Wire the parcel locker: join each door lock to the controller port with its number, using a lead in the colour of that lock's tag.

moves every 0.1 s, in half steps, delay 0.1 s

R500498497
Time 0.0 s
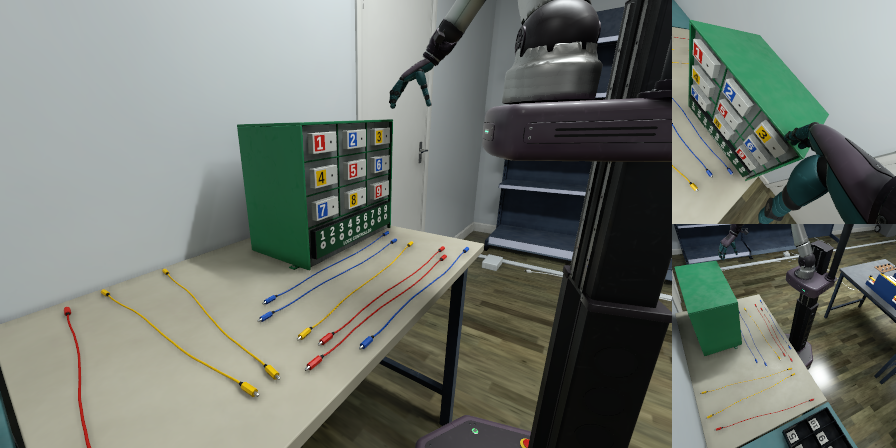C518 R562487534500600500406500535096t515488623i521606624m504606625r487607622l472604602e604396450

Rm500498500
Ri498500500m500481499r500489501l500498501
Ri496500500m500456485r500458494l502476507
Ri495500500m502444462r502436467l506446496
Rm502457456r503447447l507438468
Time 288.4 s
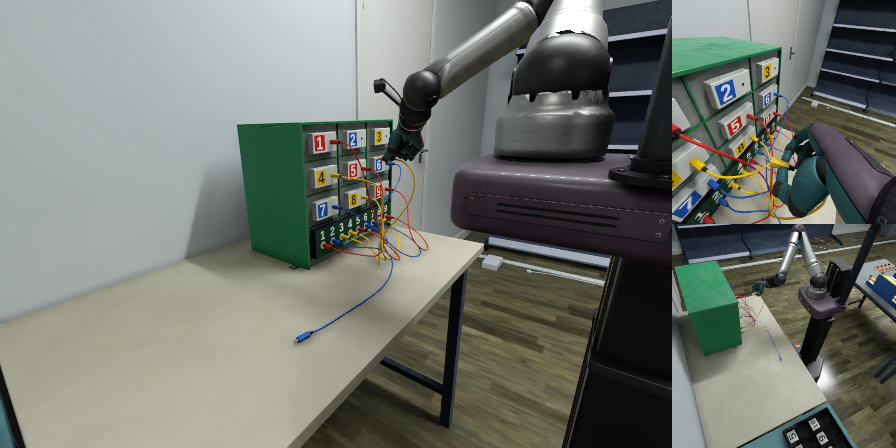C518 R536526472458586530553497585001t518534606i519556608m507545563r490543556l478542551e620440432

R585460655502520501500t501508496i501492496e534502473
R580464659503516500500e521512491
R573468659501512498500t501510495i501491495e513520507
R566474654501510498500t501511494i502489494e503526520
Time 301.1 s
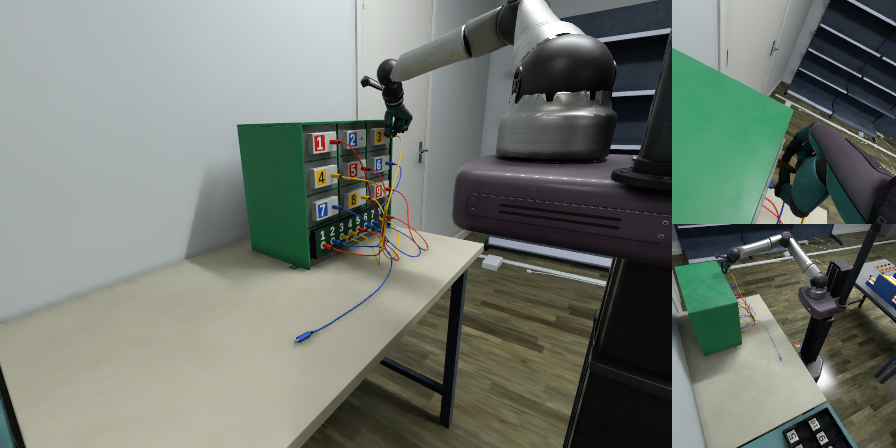C518 R547515541483597518564496577000t515535606i518556609m507545563r490543556l478542551e601450448

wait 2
R486498502
R494498498
R501498496e511502498
R505498494
R505498494
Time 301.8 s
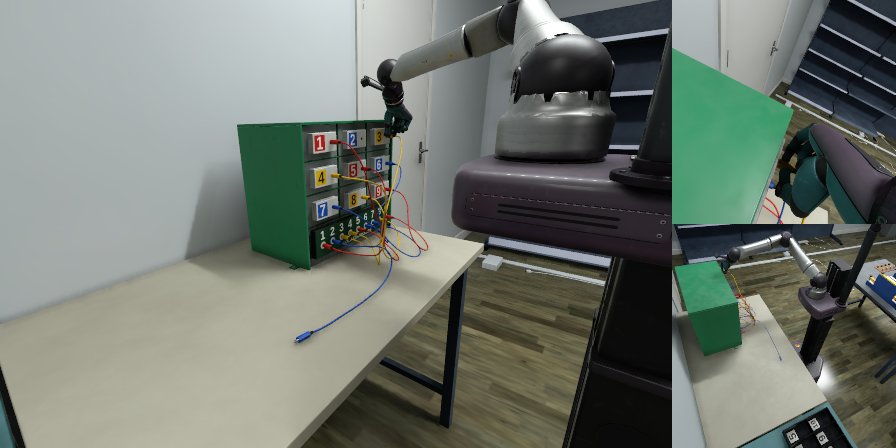C518 R547515541483597518564496577000t515536606i519556609m507545563r490543556l478542551e602450447

hold
Rt504521486i505479484
Rt503516490i504483488m500501499l500501500
Rt502512493i502487491m500501498r500501499l500501499
Rt502510495i503489493m500500499
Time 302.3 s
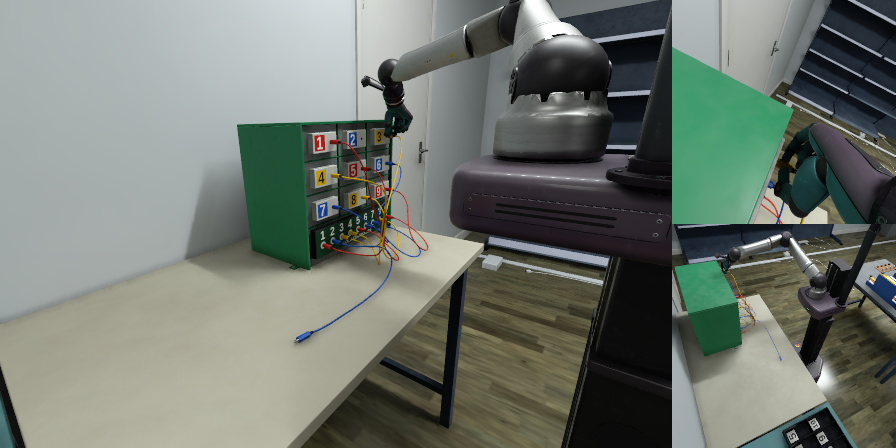C518 R547515541483597518563497577000t516535606i518556609m507545562r490543556l478542550e603450447

Rt501506497i501493496
Rt499501500i496498499m500500501r500499501l500499501
Rt499499500i493501499m500500501r500499501
Rt499496501i497503500
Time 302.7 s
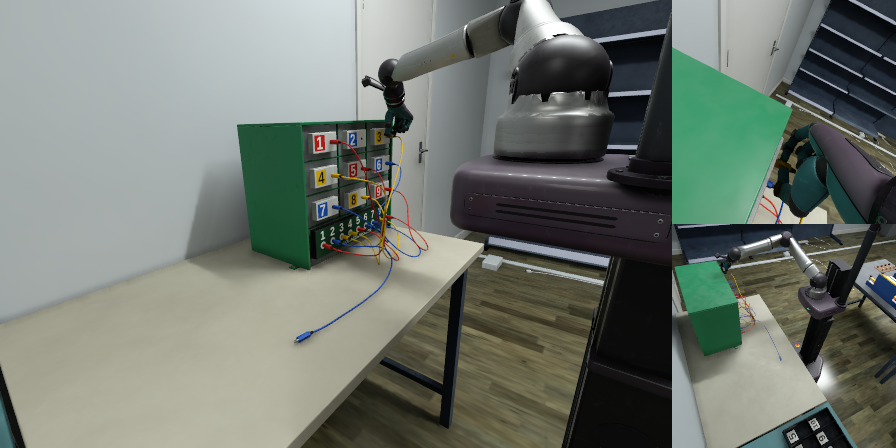C518 R548515541483597518563497577002t516535607i519557609m507545562r490543555l478542550e603450447

Rt500492500i498510499m500499503r500499502l501500501
Rt500491500i498510498m500499506r500499504l501499504
Rt501497499i499506498l501497504
Ri500501499m500500506r500498506l501498505
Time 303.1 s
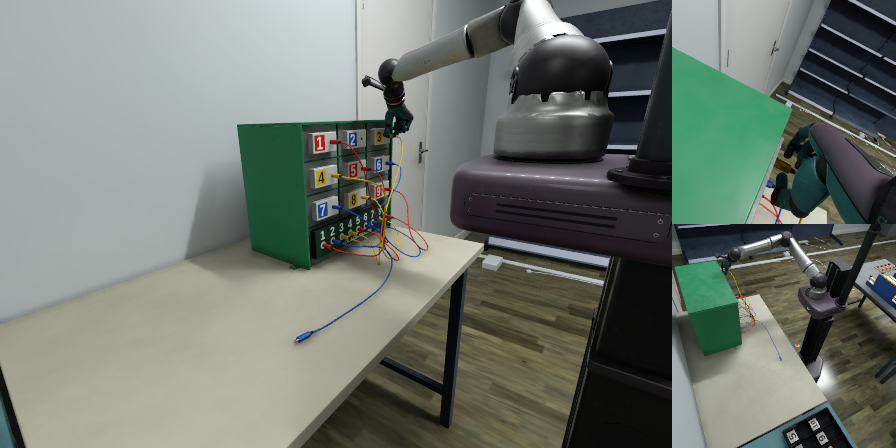C518 R548515541483597518563497577014t516526607i517566608m507544566r490542558l478541553e603450447

R502490494m500500506l500500502
R508478489i500499500r500500503l500500502
R518464481m500499504r500500502l500500502
R530458472r500500502
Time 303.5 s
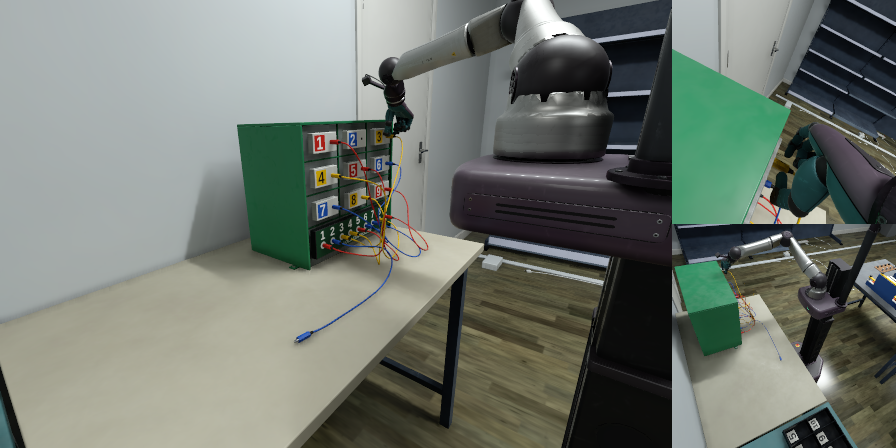C518 R548514540483597518563497577012t517528606i517566607m507544573r490541563l478540556e604450447

R546456460
R565458444r500500502l501500502
R579456421500498500500e578448426
R580452392502494501500e589440401
